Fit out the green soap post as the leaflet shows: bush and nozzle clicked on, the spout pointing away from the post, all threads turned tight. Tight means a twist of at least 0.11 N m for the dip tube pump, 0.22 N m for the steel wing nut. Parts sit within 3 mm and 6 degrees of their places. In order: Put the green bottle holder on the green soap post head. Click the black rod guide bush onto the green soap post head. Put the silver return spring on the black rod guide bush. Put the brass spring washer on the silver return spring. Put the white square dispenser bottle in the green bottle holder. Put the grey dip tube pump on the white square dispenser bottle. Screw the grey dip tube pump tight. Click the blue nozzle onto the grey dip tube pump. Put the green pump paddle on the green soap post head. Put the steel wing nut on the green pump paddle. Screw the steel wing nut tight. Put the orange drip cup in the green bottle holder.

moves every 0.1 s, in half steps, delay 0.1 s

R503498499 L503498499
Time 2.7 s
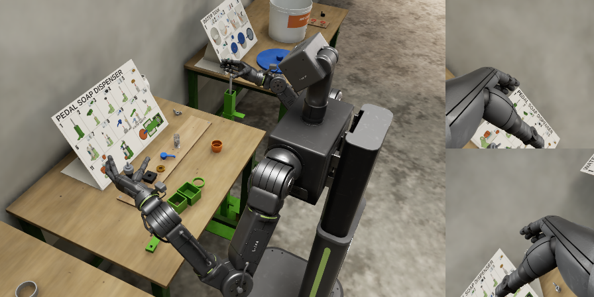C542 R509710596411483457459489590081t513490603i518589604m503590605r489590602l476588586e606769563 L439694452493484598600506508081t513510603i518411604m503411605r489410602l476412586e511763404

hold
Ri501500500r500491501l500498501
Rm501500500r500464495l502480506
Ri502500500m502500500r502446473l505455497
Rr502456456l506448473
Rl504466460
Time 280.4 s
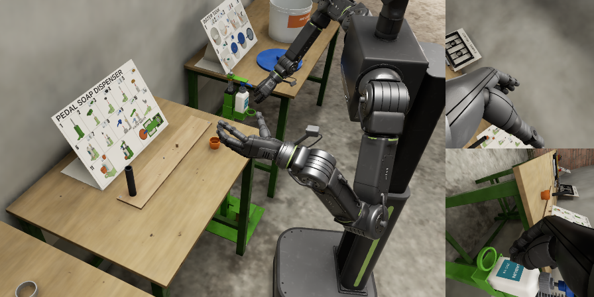C542 R544766625451584524456500410000t513536604i520543605m505542605r492535551l482534546e611665645 L511646435454484587588506547081t513510603i518411604m503411605r489410602l476412586e597714421

hold
hold
R504496480500498500500
R507492458t500496501i501506501m500506501r500500501l501500501
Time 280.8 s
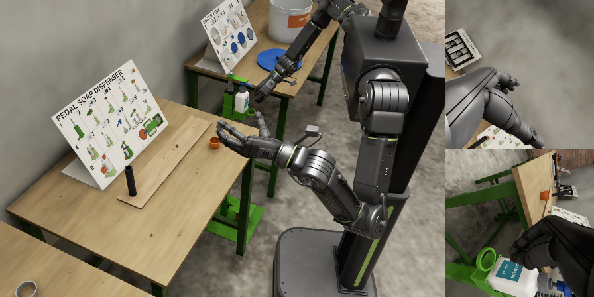C542 R544765625451584523456499410000t513536604i520543605m505542605r492535551l482534546e612664645 L511646435454484587588506547081t513510603i518411604m503410605r489410602l476412586e597714421

R510488425500496500500t500481502i502518502m501519502r500500502l500500501
R513486402502494501500t500471500i501528500m501528500r500500503
R515484387500492500500t500473499i500524499m500521499l500500501
R518482382500492500500i499516498m499516498l500500501
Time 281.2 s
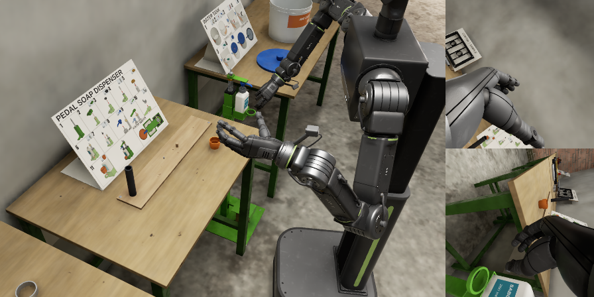C542 R545764613450584523458500409035t513516606i521563607m506563607r492534553l482534547e613665645 L511646435454484587588506547081t513510603i518411604m503411605r489410602l476412586e597714421

R515482378500492500500i499507499r500500502l500500501
R510480371500492500500l500500501
R500480369501490498500m500502500r500499501l501499502
R486478369501490498500e423528482
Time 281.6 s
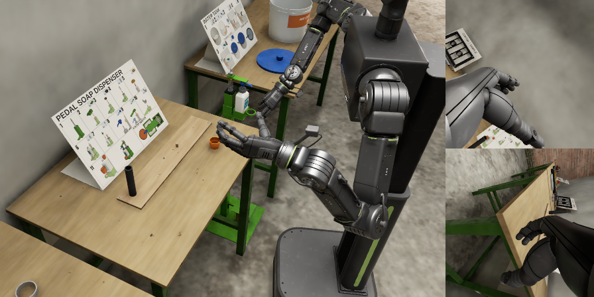C542 R546761593449584520461499408057t513504604i520574605m505574605r492534555l482534548e610668644 L511646435454484587588506547081t513510603i518411604m503411605r489410602l476412586e597714421

R464478375501490498500l500500501
R442478383501490498500l500500501
R420478396501490498500
R405476408500490500500
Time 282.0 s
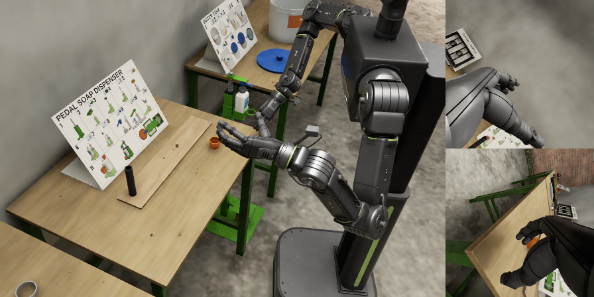C542 R539757573449584518466500406057t513504604i520574605m505574605r492534555l482533550e596673640 L511646435454484587588506547081t513510603i518411604m503411605r489410602l476412586e597714421

R394476418502490501500
R388476426502492501500e385490439
R389478432500492500500e392482435
R397480438499492502500e404478435
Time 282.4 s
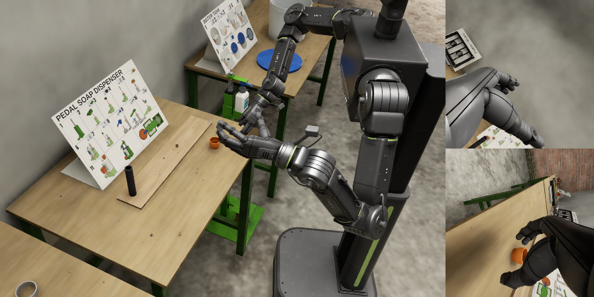C542 R524755561448584516471500404057t513504604i520574605m505574605r492534555l482533550e578674632 L511646435454484587588506547081t513510603i518411604m503411605r489410602l476412586e597714421

R414482450e423480441
R435486461499496502500e444486453
R459488475
R479494488
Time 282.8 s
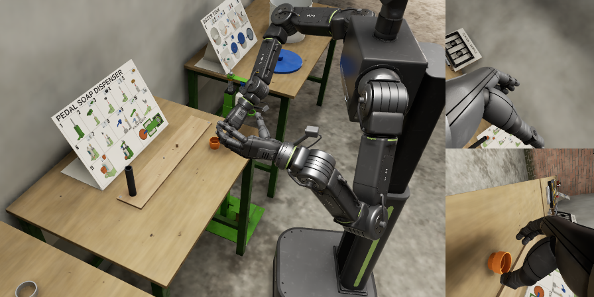C542 R508752551447584514475500403057t513504604i520574605m505574605r492534555l482533550e564671623 L511646435454484587588506547081t513510603i518411604m503410605r489410602l476412586e597714421

hold
hold
hold
hold
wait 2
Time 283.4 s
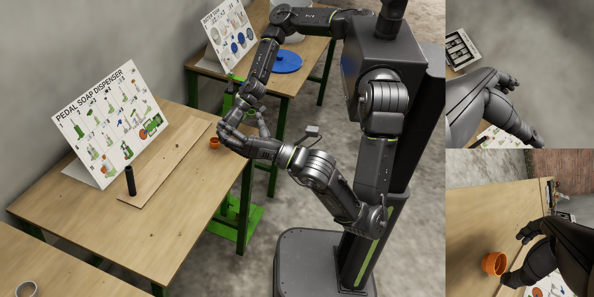C542 R506751550447584514475500403057t513504604i520574605m505574605r492534555l482533550e562670621 L511646435454484587588506547081t513510603i518411604m503411605r489410602l476412586e597714421

R503500502
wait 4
Re514518508
Re530542512
Re544562515
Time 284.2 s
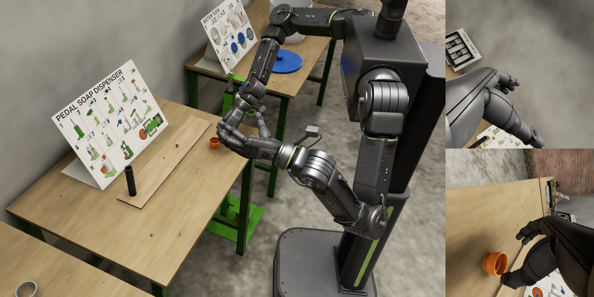C542 R506752550447584514475500403057t513504604i520574605m505574605r492534555l482533550e562671621 L511646435454484587588506547081t513510603i518411604m503411605r489410602l476412586e597714421

Re552570513
Re557576509
Re560578504
Re562582496
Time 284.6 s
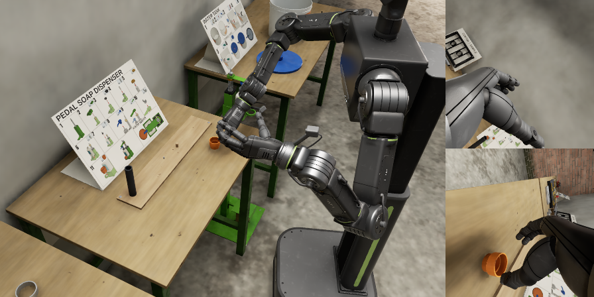C542 R506751550447584514475500403057t513504604i520574605m505574605r492534555l482533550e570681623 L511646435454484587588506547081t513510603i518411604m503410605r489410602l476412586e597714421

Re563586485
Re565588477
Re568592465
Re570594452
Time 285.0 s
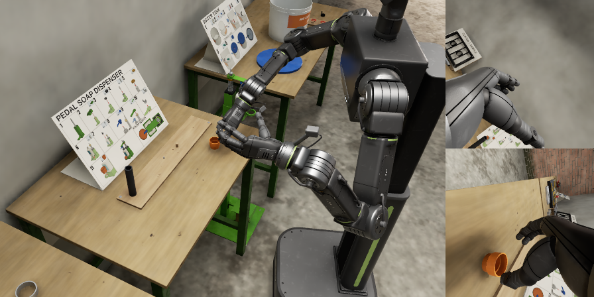C542 R506751550448584513475500403057t513504604i520574605m505574605r492534555l482533550e580695622 L511646435454484587588506547081t513510603i518411604m503410605r489410602l476412586e597714421

R501498503e572594437
Re572594421
R501498503502500501500e570592404
R503500504e565584392
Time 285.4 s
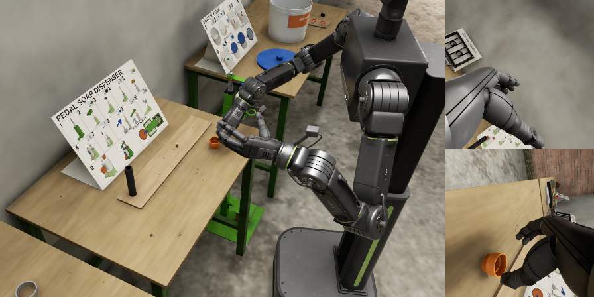C542 R506751550448584513475500403057t513504604i520574605m505574605r492534555l482533550e591710613 L511646435454484587588506547081t513510603i518411604m503411605r489410602l476412586e597714421

Re546558413
hold
hold
hold
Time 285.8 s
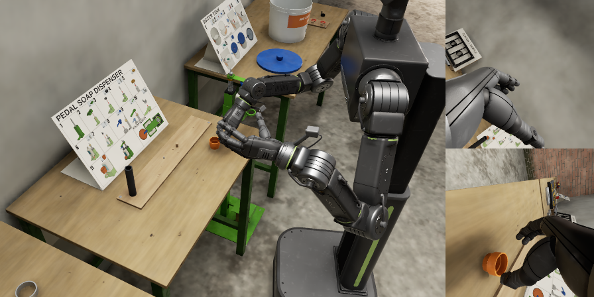C542 R506751550448584513476500403057t513504604i520574605m505574605r492534555l482533550e599720599 L511646435454484587588506547081t513510603i518411604m503411605r489410602l476412586e597714421

R502498501
hold
R500500500
R491514504
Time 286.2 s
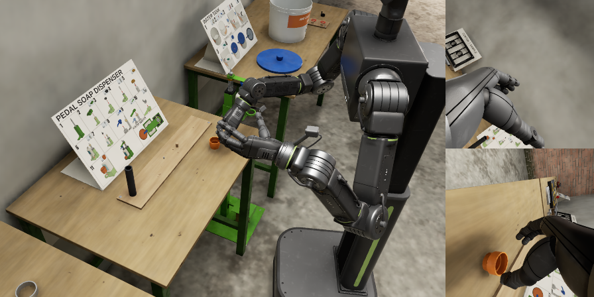C542 R506751550447584514475500403057t513504604i520574605m505574605r492534555l482533550e599721598 L511646435454484587588506547081t513510603i518411604m503410605r489410602l476412586e597714421

R480530507
R469546510499502502500
R465554513
R468550512
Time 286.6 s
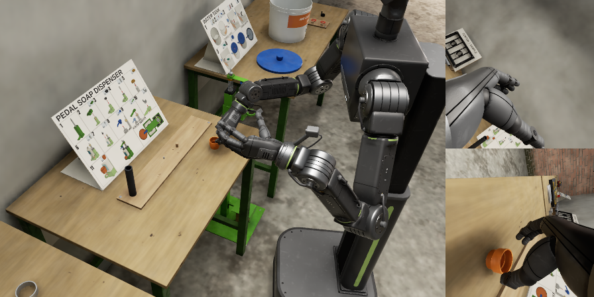C542 R502757551447584514475500403057t513504604i520574605m505574605r492534555l482533550e598721597 L511646435454484587588506547081t513510603i518411604m503411605r489410602l476412586e597714421

R474542510
R485526506
R492512502
hold
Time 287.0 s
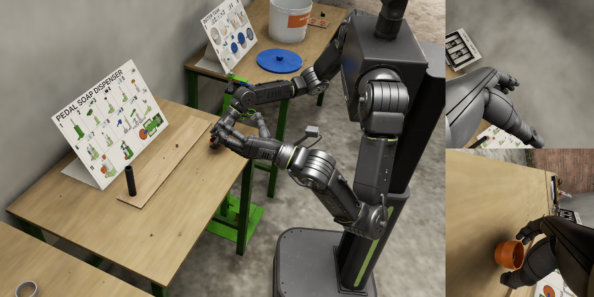C542 R498763553447584514475500403057t513504604i520574605m505574605r492534555l482533550e594720596 L511646435454484587588506547081t513510603i518411604m503411605r489410602l476412586e597714421

R502500501
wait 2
Rt500506500i500495500m500495500
hold
Rt500506500i500495500m500495500
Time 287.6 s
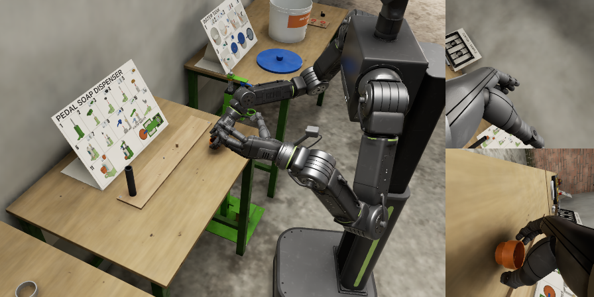C542 R498763553447584514474500403053t513506604i520572605m505572605r492534555l482533550e594720595 L511646435454484587588506547081t513510603i518411604m503411605r489410602l476412586e597714421

Rt500505500i500495500m500495500
Rt500505500i500495500m500495500
Ri500495500m500495500
Rt500504500i500495500m500495500
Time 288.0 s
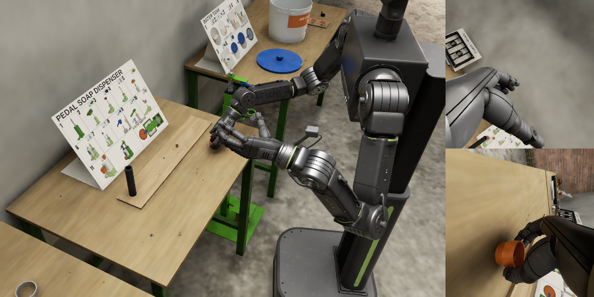C542 R498763553447584514474500403042t513512604i520566605m505566605r492534555l482533550e594720595 L511646435454484587588506547081t513510603i518411604m503411605r489410602l476412586e597714421

Rt500499500i499500500m500495500
Rt500503500i500499500m500499500
Rt500510499i500497499m500498499r500500499l500500498
Rt501515498i500493499m500496498r500500497
Rt501511498i499495499l501500498
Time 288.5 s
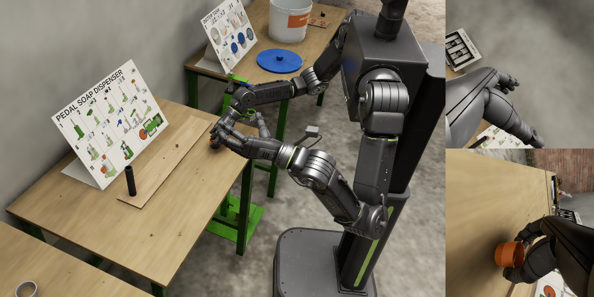C542 R498763553447584514474500403039t513513604i520564605m505564606r492534555l482533550e594720595 L511646435454484587588506547081t513510603i518411604m503411605r489410602l476412586e597714421

Rt501510499i499493500m500494499l501500498
Ri499493499r500500498
Rr500500498l500500498
Rr500500498l500500498
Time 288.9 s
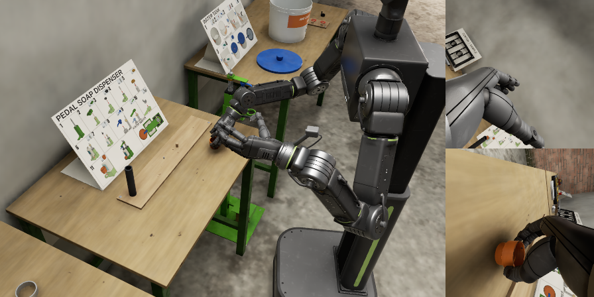C542 R498763553447584514474500403037t513514604i520564606m505563605r492534552l483533547e594720595 L511646435454484587588506547081t513510603i518411604m503411605r489410602l476412586e597714421

hold
Rt501512498i500495499m500496499r500500498l500500498
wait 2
R502496501r499501499l500501499
R505482503
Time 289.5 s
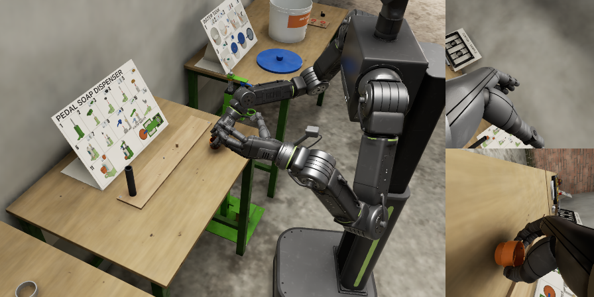C542 R498763553447584514474500403037t513514604i520564605m505563605r492533549l482533544e594720595 L511646435454484587588506547081t513510603i518411604m503411605r489410602l476412586e597714421

R511464504
R529448509500502500500
R549436516500504500500r500501499l500501499e539502524
R571428524t501512498i499493499m500494498e558500535
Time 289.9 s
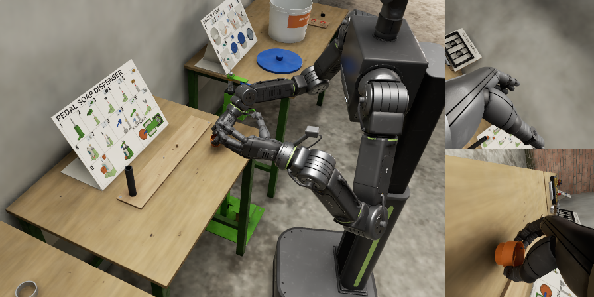C542 R499759553447584514474500403037t513514604i520564605m505563605r491534548l482534544e595720597 L511646435454484587588506547081t513510603i518411604m503411605r489410602l476412586e597714421

R590422532500506500500t501514498m500493498r500501499
R602418539500506500500t501516497i499492499r500501499
R605418545500506500500
R606426557500506500500
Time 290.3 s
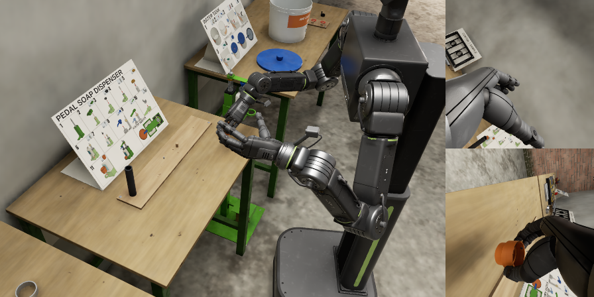C542 R512747557447584516471500404037t513514604i520564605m505563605r491535547l482535543e606719604 L511646435454484587588506547081t513510603i518411604m503410605r489410602l476412586e597714421

R603436569501508498500r500501500e595456569
R596452586501508498500e602442573
R590466598501506498500e604424576
R577486612500506500500e602410575
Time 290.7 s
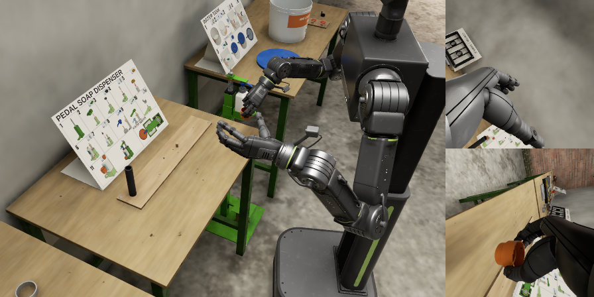C542 R529736568448584518467500405036t513514604i520564605m505563605r492536547l482535543e622713615 L511646435454484587588506547081t513510603i518411604m503410605r489410602l476412586e597714421

R566504619500506500500e596404565
R550528624500506500500e579412551
R534548624501506498500e559426538
R518566620501508498500
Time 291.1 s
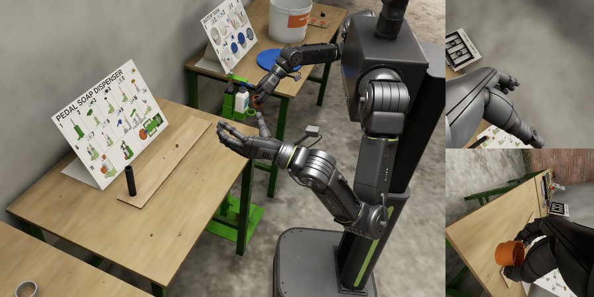C542 R540736586449584519465499406036t513514604i520564605m505563605r492536547l482535543e638698626 L511646435454484587588506547081t513510603i518411604m503411605r489410602l476412586e597714421

R505580615503508499500
R495590607502510501500
R491596603502508501500
R487600598502508501500
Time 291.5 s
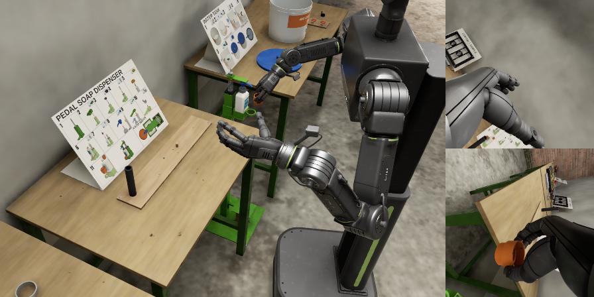C542 R542748605450584521461499408036t513514604i520564605m505563605r492536547l482535543e641692629 L511646435454484587588506547081t513510603i518411604m503411605r489410602l476412586e597714421

R487598593503508499500
R487590584
R489580569500506500500
R493564549500504500500
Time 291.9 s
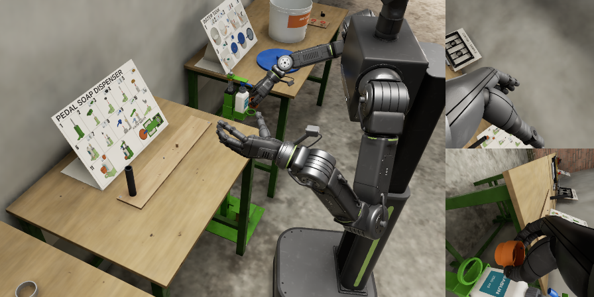C542 R540764620451584523458500409036t513514604i520564605m505563605r492536547l482535543e637697627 L511646435454484587588506547081t513510603i518411604m503411605r489410602l476412586e597714421

R497550530
R498530515
hold
R502504501t501513498i499493499m500494499
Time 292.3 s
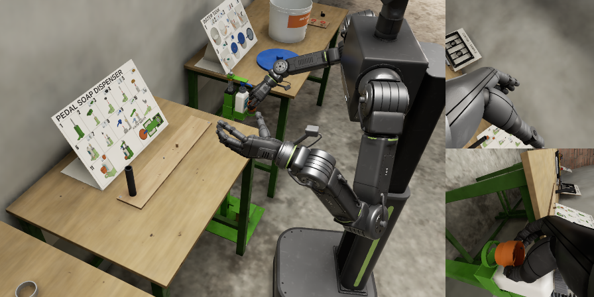C542 R539773627451584523456500410036t513514604i520564605m505563605r492536547l482535543e633703624 L511646435454484587588506547081t513510603i518411604m503410605r489410602l476412586e597714421

Rt501510498i499494499m500495499
hold
hold
R500504500498502499500
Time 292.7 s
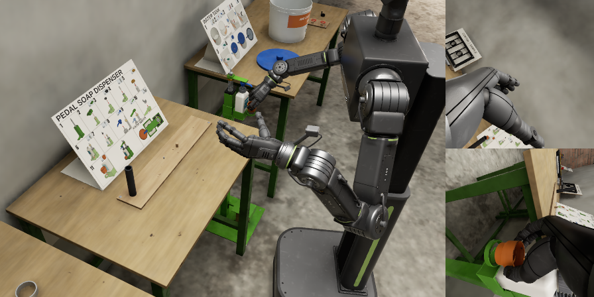C542 R539774627451584524456500410037t513514604i520564605m505563605r492536547l482535543e632703623 L511646435454484587588506547081t513510603i518411604m503411605r489410602l476412586e597714421

R498510499497502496500
R498512499
R500512500
R500510500
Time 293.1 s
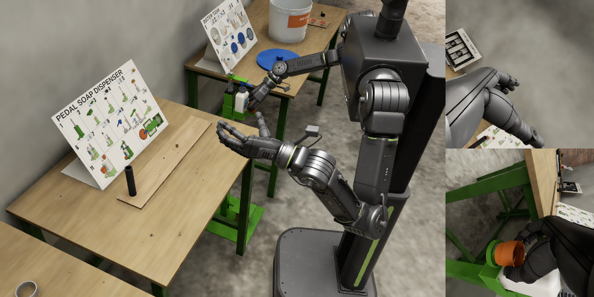C542 R538775627452585523455500411037t513514604i520564605m505563605r492536547l482535543e631704623 L511646435454484587588506547081t513510603i518411604m503411605r489410602l476412586e597714421

R502510501
hold
R503506499
Rt501512498
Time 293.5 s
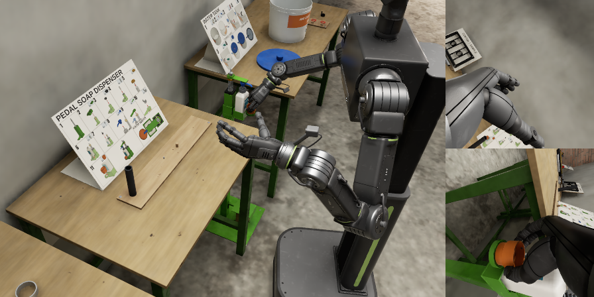C542 R538777627453585523455500411037t513514604i520564605m505563605r492536547l482535543e630705622 L511646435454484587588506547081t513510603i518411604m503410605r489410602l476412586e597714421

hold
hold
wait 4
R501496498
hold
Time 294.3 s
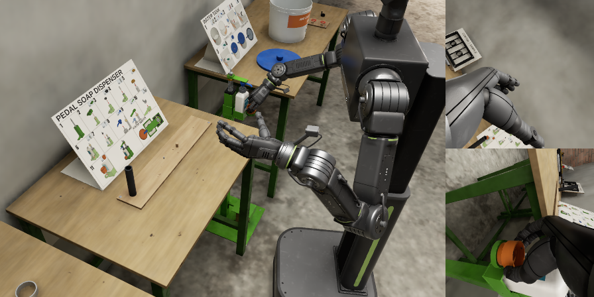C542 R538778627453585523455500411037t513514604i520564605m505563605r492536547l482535543e630705622 L511646435454484587588506547081t513510603i518411604m503410605r489410602l476412586e597714421

hold
hold
R502504501499498502500
R502510501500498504500
